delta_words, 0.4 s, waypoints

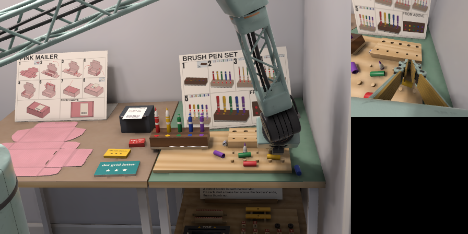R 267 699 1405, 10 59 80, 99 0 -13, 10. Base. Camera 1519, -3 38 93, 100 9 0

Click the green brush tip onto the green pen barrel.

R left 23 up 22 near 9 ccw 4 close 2 B500500500
